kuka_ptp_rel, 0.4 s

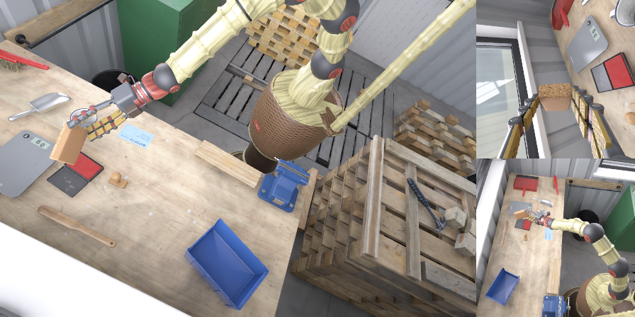R joints 0 29 32 80 -22 -26 -75, 897 50 263, 88 17 -44, -43 -10 -90, 61. Torso joints 360. Camera 815 546 927, -41 -37 -83, -89 36 28

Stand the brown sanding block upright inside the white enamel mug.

PTP_REL {A1 7.91, A2 3.04, A3 -6.56, A4 -0.91, A5 -35.13, A6 2.19, A7 -3.86}
GRIP(49.6)
